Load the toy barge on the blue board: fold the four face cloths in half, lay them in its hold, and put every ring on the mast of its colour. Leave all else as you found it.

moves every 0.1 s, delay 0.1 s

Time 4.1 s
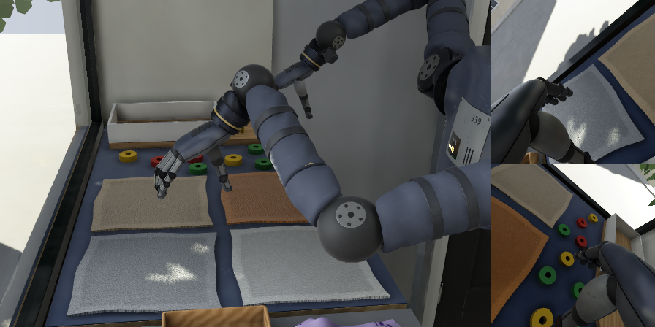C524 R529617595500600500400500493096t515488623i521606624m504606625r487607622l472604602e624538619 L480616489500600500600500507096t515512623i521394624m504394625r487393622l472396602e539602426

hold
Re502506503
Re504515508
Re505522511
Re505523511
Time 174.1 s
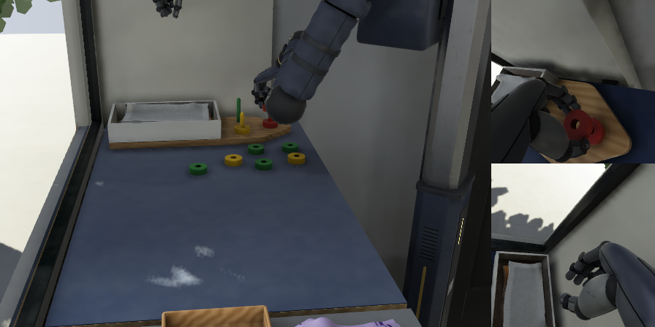C524 R452562646500600500410500544020t515529624i521564625m504565625r487565621l472566609e545521675 L522630658500600500581500441040t515483625i524428626m506427626r490459565l479461559e526600566

L500507499
L500507500
L500507500
L500504500
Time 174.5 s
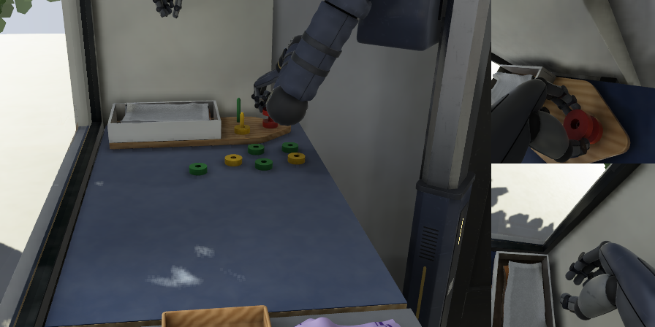C524 R452562646500600500410500544020t515529624i521564625m504565625r487565621l472566609e545521675 L522633658500600500581500441040t515483625i524428626m506427626r490459565l479461559e527601565

hold
hold
L500507500
L500512500
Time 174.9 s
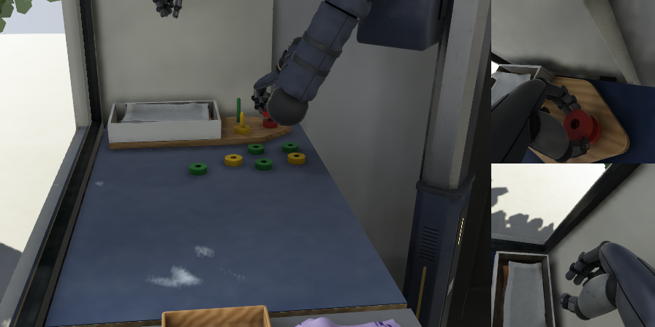C524 R452562646500600500410500544020t515529624i521564625m504565625r487565621l472566609e545521675 L522634658500600500581500441040t515483625i524428626m506427626r490459565l479461559e527601564

L501510500
hold
hold
hold
Lt500499500i500500499m500500499
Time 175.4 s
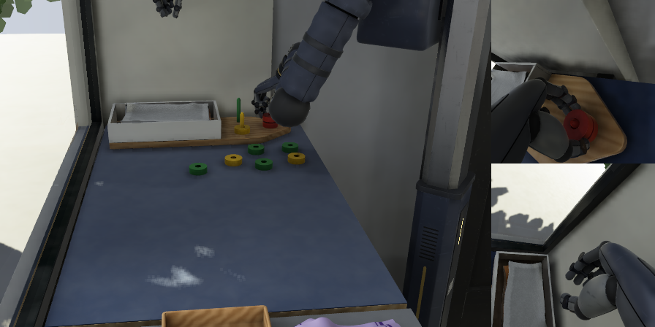C524 R452562646500600500410500544020t515529624i521564625m504565625r487565621l472566609e545521675 L523638658500600500581500441040t515483625i524428626m506427626r490459565l479461559e528601564

Lt500499500i500501500m500501500
Lt500502500i500498500m500498500
Lt500503500i500497500m500497500
Lt500505500i500495500m500495500
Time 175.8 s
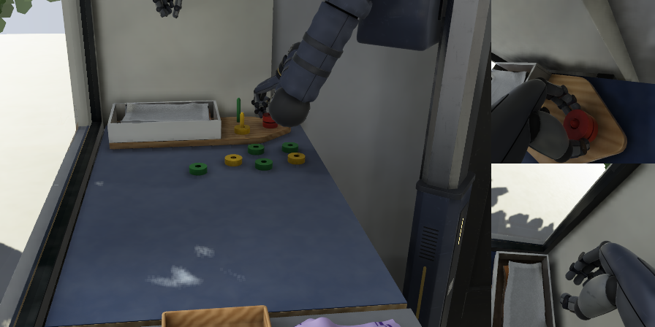C524 R452562646500600500410500544020t515529624i521564625m504565625r487565621l472566609e545521675 L522638658500600500581500441041t515484625i524427626m506427626r490459565l479461559e528601564

Lt500508500i500490500m500491500
Lt500504500
hold
Li500499500
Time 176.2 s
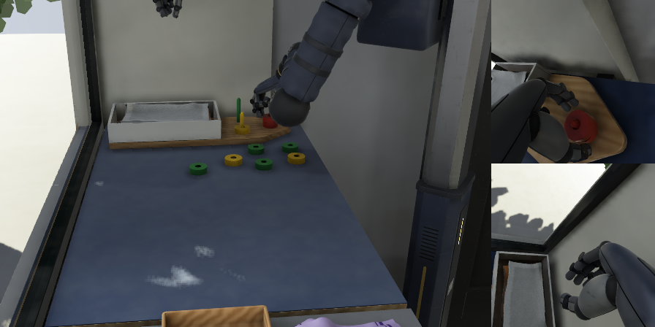C524 R452562646500600500410500544020t515529624i521564625m504565625r487565621l472566609e545521675 L522638658500600500581500441058t515490625i524417626m506417625r490459565l479461559e528601564

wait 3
L500495500t500503500i500497500m500497500
L500490500
L501485500e494497503
L501482500
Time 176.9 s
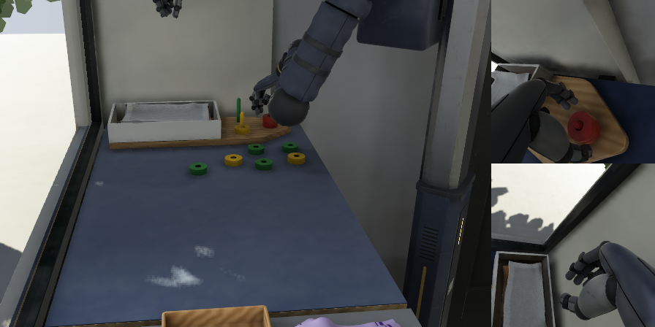C524 R452562646500600500410500544020t515529624i521564625m504565625r487565621l472566609e545521675 L522635658500600500581500441063t515493625i524414626m507414625r490459565l479461559e528601564

L500480500
L500479500
L500482496500498500500
L498486491500497500500
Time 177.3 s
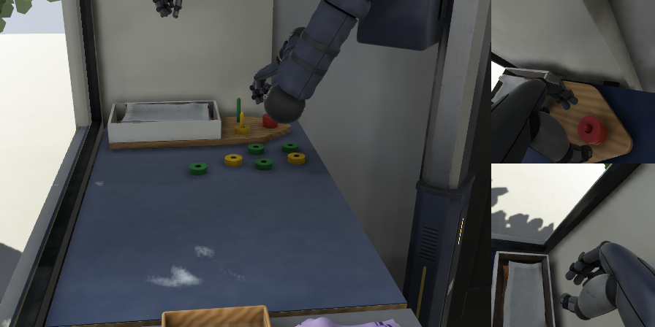C524 R452562646500600500410500544020t515529624i521564625m504565625r487565621l472566609e545521675 L523627657500600500581500441064t515493625i524414626m507414625r490459565l479461559e526600566

L494490481500495500500
L490492471499494500500
L487495465499493500500
L486497464500494500500e495494468
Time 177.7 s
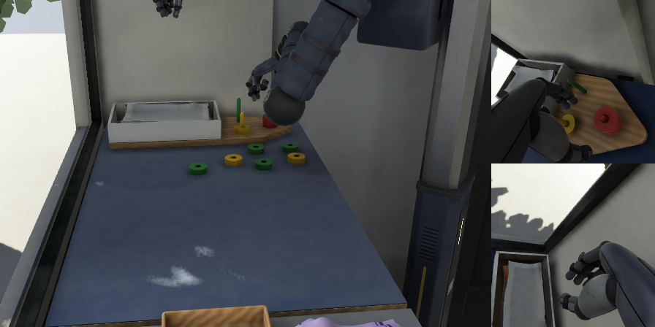C524 R452562646500600500410500544020t515529624i521564625m504565625r487565621l472566609e545521675 L519622648500600500585500448064t515493625i524414626m507414625r490459565l479461559e525600561

L486500466500496500500e494491466
L486500470e494489466
L486502472
L485503471
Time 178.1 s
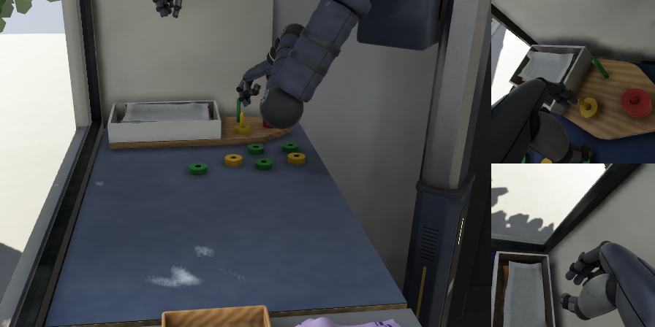C524 R452562646500600500410500544020t515529624i521564625m504565625r487565621l472566609e545521675 L513622635500600500588500452064t515493625i524414626m507414625r490459565l479461559e522596547

L484503471
L483503472
L483505472
L483505472
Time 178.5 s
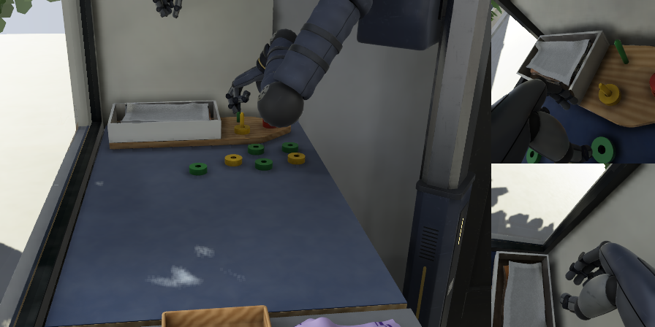C524 R452562646500600500410500544020t515529624i521564625m504565625r487565621l472566609e545521675 L505624623500600500588500452064t515493625i524414626m507414625r490459565l479461559e521590532

L483505472
L483506473e495475471
L482506474
L481505474500499500500
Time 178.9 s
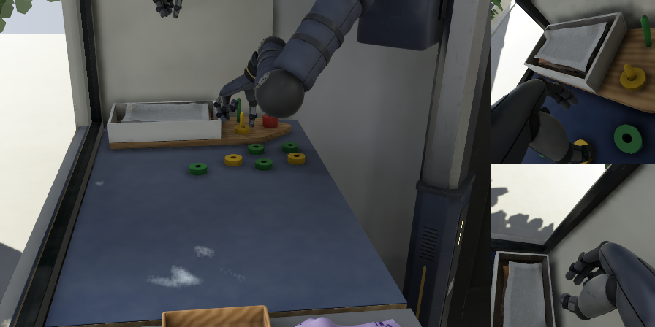C524 R452562646500600500410500544020t515529624i521564625m504565625r487565621l472566609e545521675 L498626611500600500588500452064t515493625i524414626m507414625r490459565l479461559e519580519

L481506474500497500500
L481507475500496500500
L481508476500496500500
L480509476500496500500
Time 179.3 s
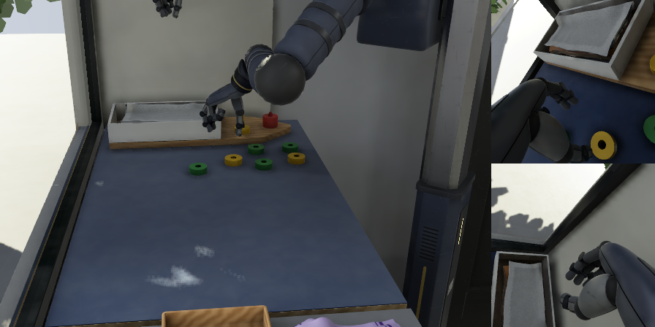C524 R452562646500600500410500544020t515529624i521564625m504565625r487565621l472566609e545521675 L489629601500600500590500455064t515493625i524414626m507414625r490459565l479461559e518571510

L480510477500497500500
L481509478500497500500
L483508480500497500500
L485508483500497500500
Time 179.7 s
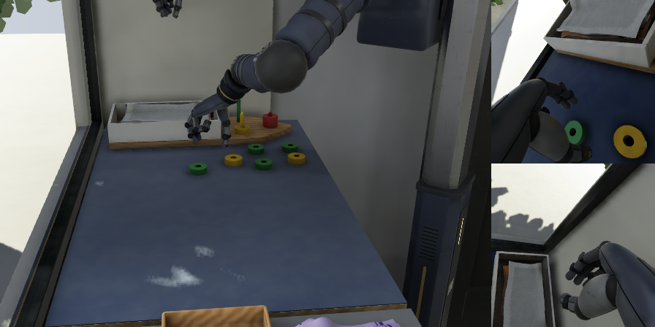C524 R452562646500600500410500544020t515529624i521564625m504565625r487565621l472566609e545521675 L481633591501600500592499460064t515493625i524414626m507414625r490459565l479461559e518563505

L487507486500497500500
L489506489
L491504492500499501500
L494503494500499501500
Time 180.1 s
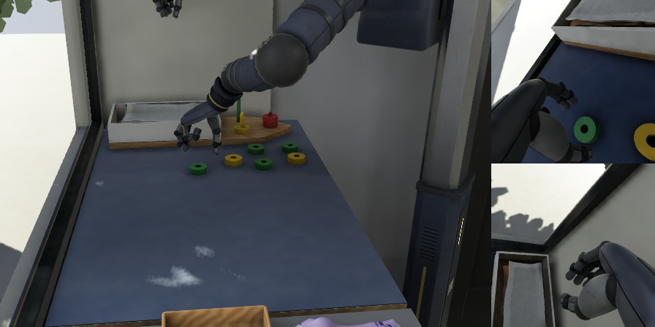C524 R452562646500600500410500544020t515529624i521564625m504565625r487565621l472566609e545521675 L475636586501600500593499463064t515493625i524414626m507414625r490459565l479461559e518560503

L497501497500499500500
hold
L500500500
hold
L501501500
L501504500
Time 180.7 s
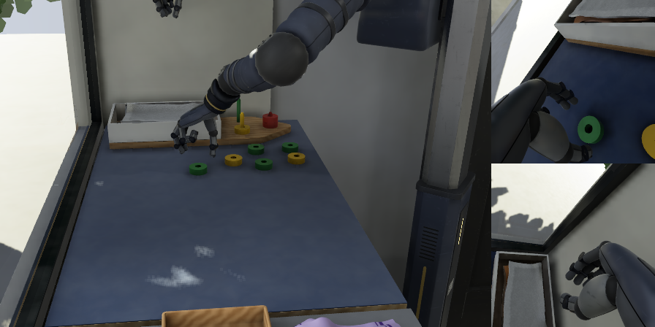C524 R452562646500600500410500544020t515529624i521564625m504565625r487565621l472566609e545521675 L474636584500600500593500464064t515493625i524414626m507414625r490459565l479461559e518559502

L500509500
L500512500
L500514500
L500516500e501508504
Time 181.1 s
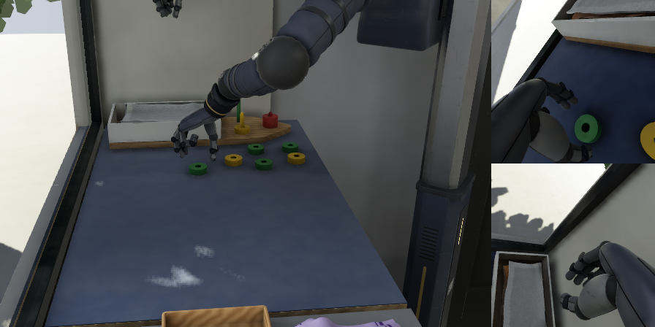C524 R452562646500600500410500544020t515529624i521564625m504565625r487565621l472566609e545521675 L474640584500600500593500464064t515493625i524414626m507414625r490459565l479461559e519562503

L501516500
L500513499
L501510500
L500506500
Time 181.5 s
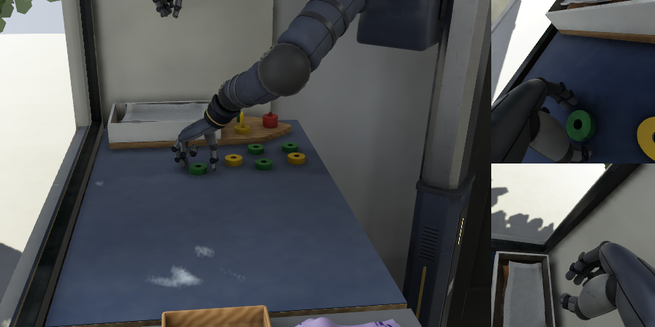C524 R452562646500600500410500544020t515529624i521564625m504565625r487565621l472566609e545521675 L474646584501600500593500464064t515493625i524414626m507414625r490459565l479461559e520565505

hold
hold
hold
Lt500494500i500508500m500508500
Lt500490500i500511500m500512500
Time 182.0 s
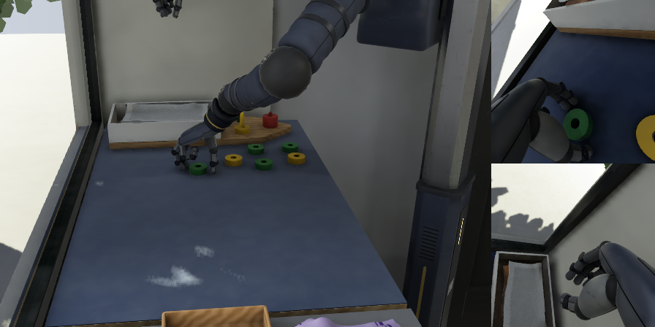C524 R452562646500600500410500544020t515529624i521564625m504565625r487565621l472566609e545521675 L474648584500600500593500464064t515493625i524414626m507414625r490459565l479461559e520566505

Lt500490500i500510500
Lt500497500m500505500
Lt500497500
Lt500499500i500502500m500502500
Lt501494499i499504499m500504499r500500499
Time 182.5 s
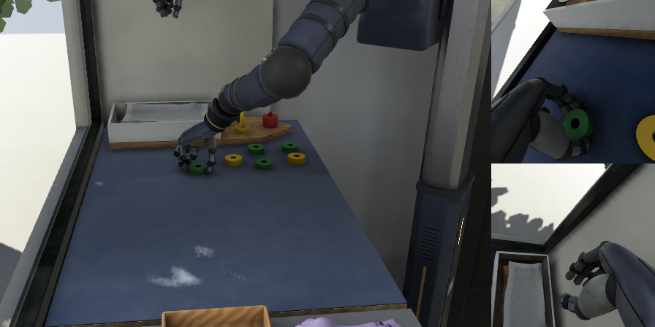C524 R452562646500600500410500544020t515529624i521564625m504565625r487565621l472566609e545521675 L474648584500600500593500464042t515483625i524426626m506426626r490459565l479461559e520566505

Lt500498500i499500500m500500499r500500501
Lt500498499i500499500m500499500
hold
Lt500498499
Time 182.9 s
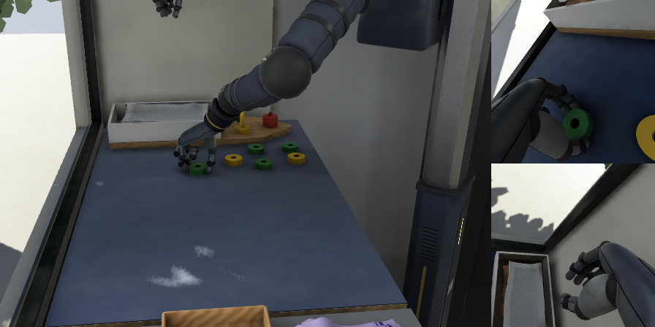C524 R452562646500600500410500544020t515529624i521564625m504565625r487565621l472566609e545521675 L474648584500600500593500464041t515481624i524426625m506426625r490459566l479461559e520566505

Lt500498500
Lt500498500
L501497500
L501493500t500498500i500501500
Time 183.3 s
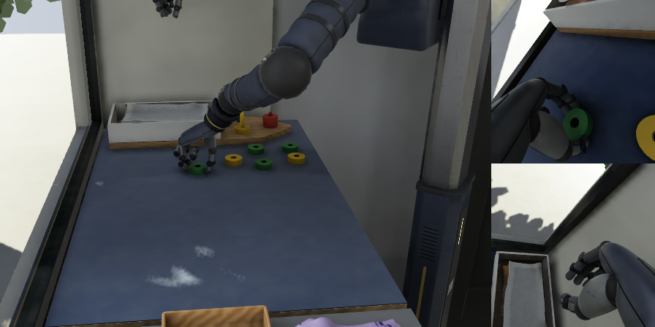C524 R452562646500600500410500544020t515529624i521564625m504565625r487565621l472566609e545521675 L474648584500600500593500464040t515481624i524426625m507425625r490459566l479461559e520566505

L500489500m500501500
L500485500t500497500
L500482500m499502500
L501482501
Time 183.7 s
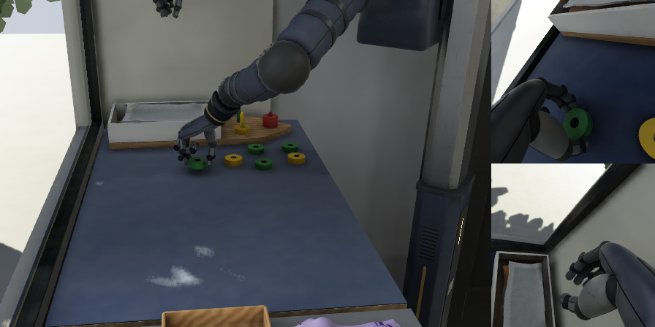C524 R452562646500600500410500544020t515529624i521564625m504565625r487565621l472566609e545521675 L474644584500600500593500464040t515481624i524426626m507425626r490459566l479461559e520563504

L502482505500501500500
L505481511500502500500i500502500m500502499
L508481517500503500500
L512483524500503500500m501502499
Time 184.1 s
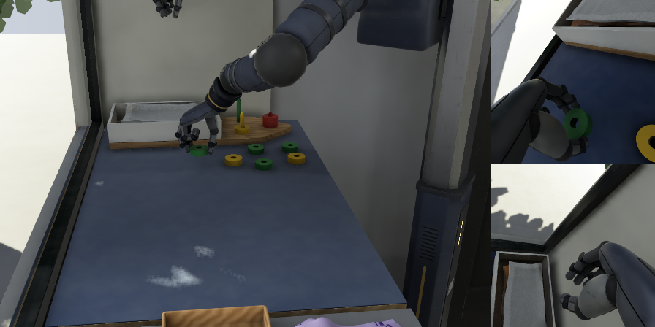C524 R452562646500600500410500544020t515529624i521564625m504565625r487565621l472566609e545521675 L475635587500600500593500462039t515480625i524426626m506426625r490459566l479461559e518560503

L514485530500503500500i499501499
L515486534
L515487535500502500500t499497500
L515488536500503500500e494525526
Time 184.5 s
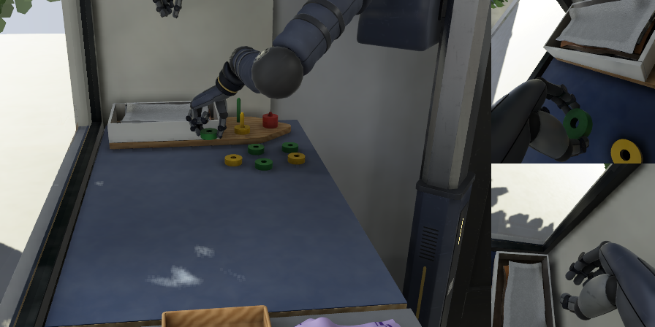C524 R452562646500600500410500544020t515529624i521564625m504565625r487565621l472566609e545521675 L481629598500600500591500459039t515481625i523426625m506426625r490459566l479461559e517567508

L514489535499503500500i500501500e493523528
L513490533500503500500t500497499
L512491531
L511492530500502500500
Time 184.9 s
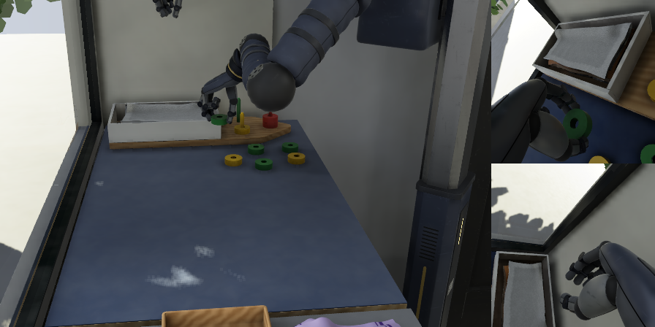C524 R452562646500600500410500544020t515529624i521564625m504565625r487565621l472566609e545521675 L487624614500600500589500455039t514481624i523426625m507426625r490459566l479461559e515577520

L511491531500503500500
L511492531500503500500
L510493532500502500500t501497500i500501501
L510494532500502500500
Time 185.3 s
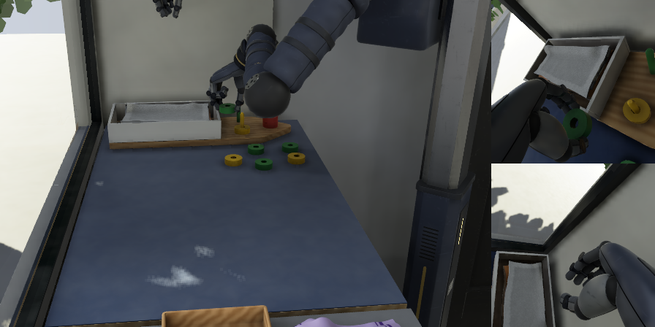C524 R452562646500600500410500544020t515529624i521564625m504565625r487565621l472566609e545521675 L492620627500600500588500452039t514481624i523426625m507426625r490459566l479461559e514585533

L509494532500503500500e494509533
L508495532500503500500e494506533
L506497532500502500500
L504498533500502500500i500501499
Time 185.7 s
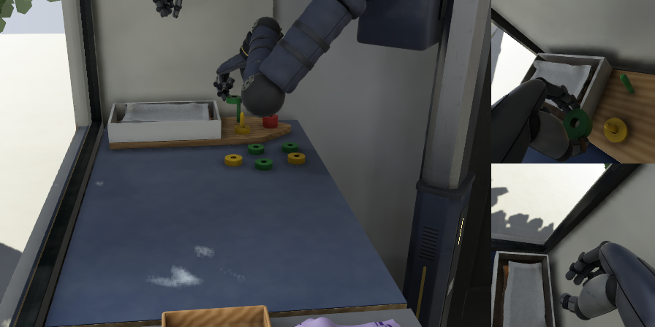C524 R452562646500600500410500544020t515529624i521564625m504565625r487565621l472566609e545521675 L496618640500600500586500449039t515480624i524426626m507426625r490459566l479461559e512589547

L504499533500502500500m499502500
L503499532501502500500
L502500530501502500500
L502500527500502500500t500496499m500502500
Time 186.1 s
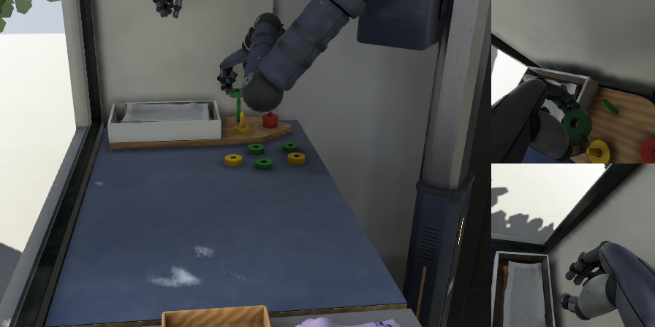C524 R452562646500600500410500544020t515529624i521564625m504565625r487565621l472566609e545521675 L498618654500600500584500446039t515480624i524426625m506426625r490459566l479461559e512592561

L501500523500502500500
L500501520
L500501516m501502499
L500500512t500497500
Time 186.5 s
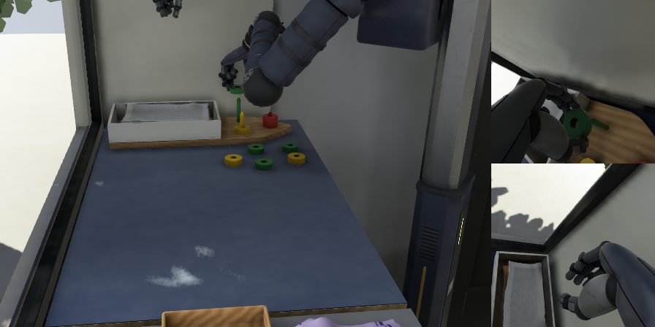C524 R452562646500600500410500544020t515529624i521564625m504565625r487565621l472566609e545521675 L498618663500600500583499444039t515480624i524426625m506426626r490459566l479461559e513592571

L500499507
L500500503500501500500m500503499
hold
hold
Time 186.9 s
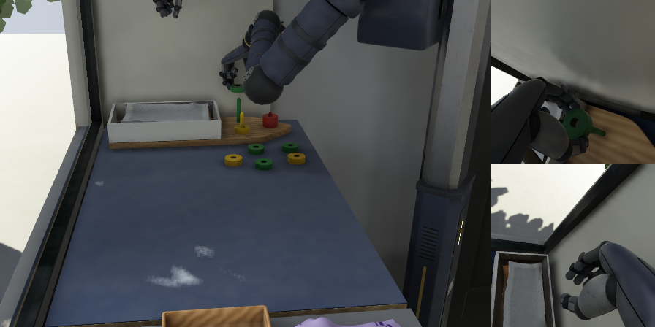C524 R452562646500600500410500544020t515529624i521564625m504565625r487565621l472566609e545521675 L499618666501600499583499444039t515480624i524426625m507426625r490459566l479461559e513591574

hold
L502506499
L502512499e501502495
L502512499e501501496
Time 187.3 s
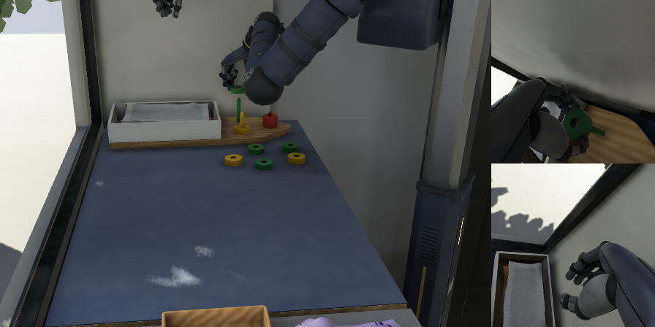C524 R452562646500600500410500544020t515529624i521564625m504565625r487565621l472566609e545521675 L499619666501600500583499444039t515480624i524426625m506426625r490459566l479461559e514592574

L500508500m500502500
L500506500t499496500
L501507500
L501507500i500502500
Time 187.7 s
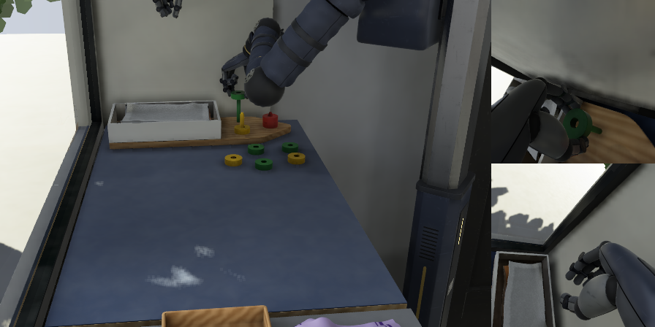C524 R452562646500600500410500544020t515529624i521564625m504565625r487565621l472566609e545521675 L499624666500600500583499444039t515480625i524426625m506426626r490459566l479461559e514592573

L501507500
L500505500t500497499
hold
Li500501500
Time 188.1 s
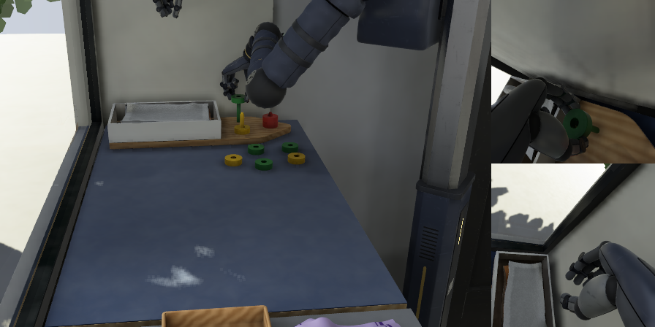C524 R452562646500600500410500544020t515529624i521564625m504565625r487565621l472566609e545521675 L499626666501600500583499444039t514480624i524427625m506426626r490459566l479461559e515593572

Lt501497499
hold
L500502500m499503499
L500506500
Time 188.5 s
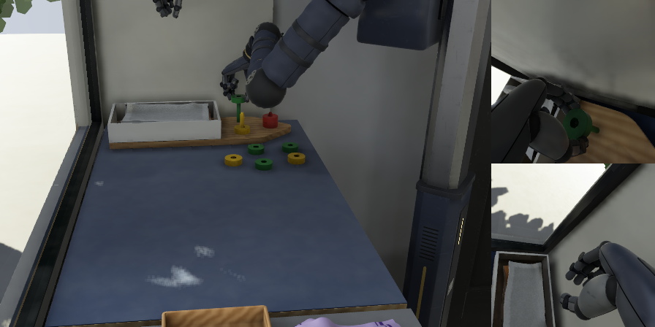C524 R452562646500600500410500544020t515529624i521564625m504565625r487565621l472566609e545521675 L499626666501600500583499444039t515480624i524426625m506426626r490459566l479461559e515593572

L501510500t500496500
L501512500
L500513500m501502499
L500513500
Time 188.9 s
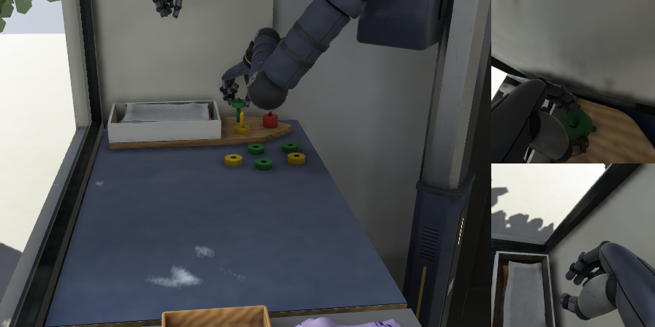C524 R452562646500600500410500544020t515529624i521564625m504565625r487565621l472566609e545521675 L499630666500600499583499444039t515480624i524427625m506426625r490459566l479461559e516594572

L501513500i499501500
L501513500
L500511500
L500508500i500501500
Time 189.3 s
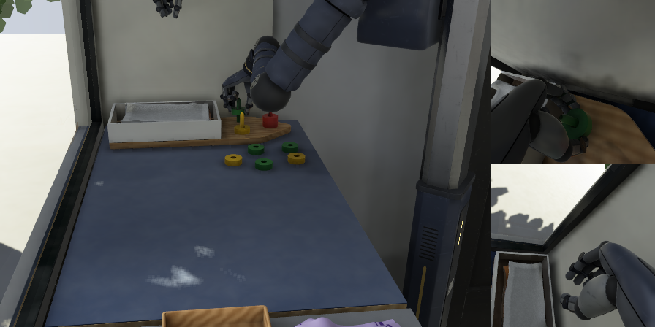C524 R452562646500600500410500544020t515529624i521564625m504565625r487565621l472566609e545521675 L499636666501600499583499444039t515480624i524426626m506426625r490459566l479461559e518595571

hold
Lt500496500m500503500
L500500500
hold
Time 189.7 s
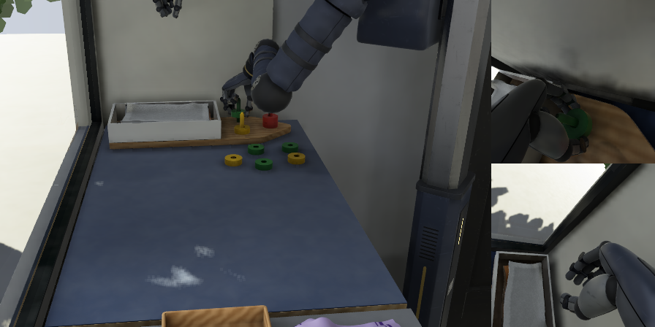C524 R452562646500600500410500544020t515529624i521564625m504565625r487565621l472566609e545521675 L499638666500600500583499444039t515480624i524426626m506426625r490459566l479461559e518595571

hold
Lt500500499i500497500m500499500
Lt500508500i500489500m500491500
Lt500509500i500489499m500490499
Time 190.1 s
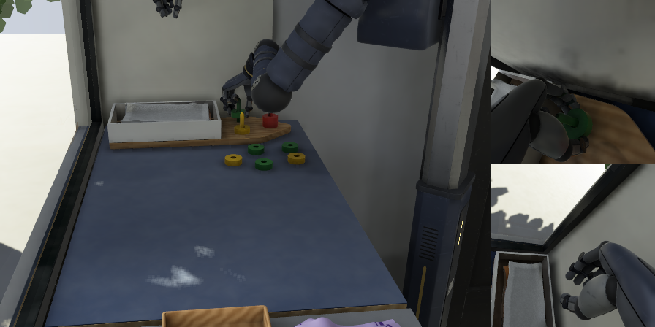C524 R452562646500600500410500544020t515529624i521564625m504565625r487565621l472566609e545521675 L499638666501600500583499444040t515480625i524426626m506426626r490459566l479461559e518595571

Lt500508500i500494499
Li500499500m500498500
hold
Li500501500
Li500501500
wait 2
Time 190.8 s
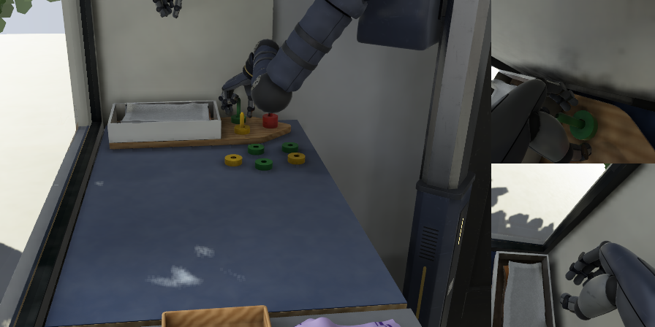C524 R452562646500600500410500544020t515529624i521564625m504565625r487565621l472566609e545521675 L499638666500600500583499444058t515490624i524417625m507417625r490459566l479461559e518595571

L500495500t500503500i500497500m500497500
L500489500
L500483500e493496500
L500480500
L500476500
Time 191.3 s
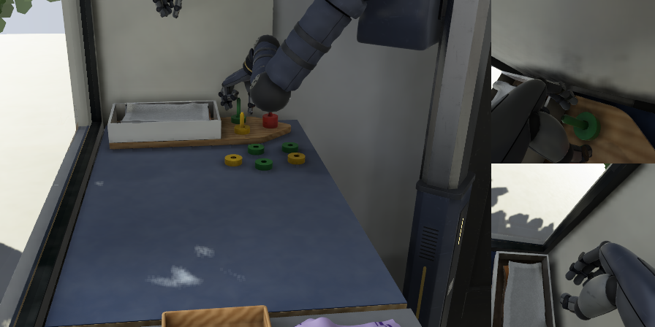C524 R452562646500600500410500544020t515529624i521564625m504565625r487565621l472566609e545521675 L499634666501600500583499444063t515492624i524414625m507414625r490459566l479461559e517594571

L501475500500500500500
L501477500
L501481499
L503487491500497500500
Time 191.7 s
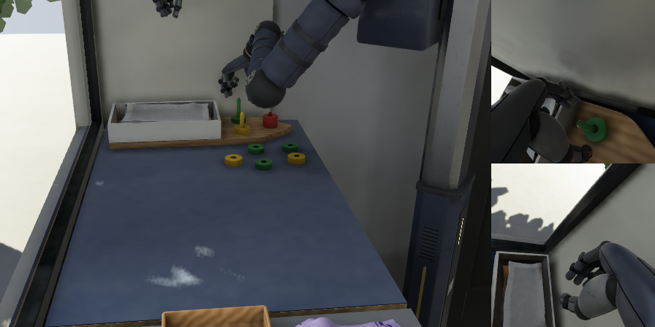C524 R452562646500600500410500544020t515529624i521564625m504565625r487565621l472566609e545521675 L499624666500600500583500444064t515493624i524414625m507414625r490459566l479461559e515593572

L505492482500495500500
L507496472500494500500
L509497465500494500500e502502472
L510499463500495500500
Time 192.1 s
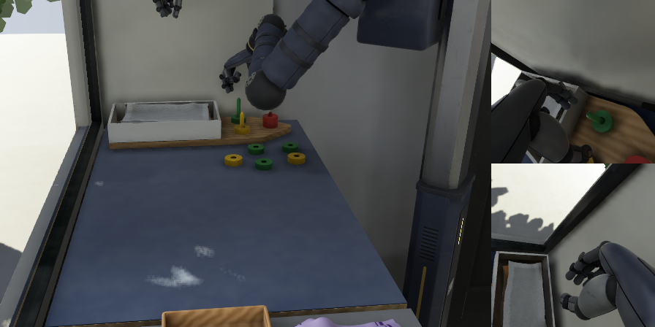C524 R452562646500600500410500544020t515529624i521564625m504565625r487565621l472566609e545521675 L501620659500600500586500449064t515493624i524414625m507414625r490459566l479461559e515593568

L510500466499497500500
L510502469499498500500
L510504470
L510506471
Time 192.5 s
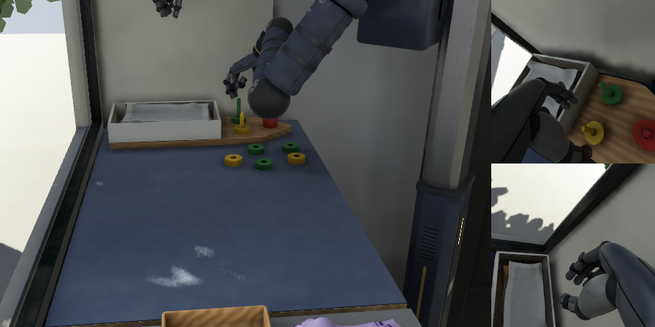C524 R452562646500600500410500544020t515529624i521564625m504565625r487565621l472566609e545521675 L505620644500600500589500453064t515493624i524414625m507414625r490459566l479461559e516594555

L510506471
L510507470
L510509470
L509509471
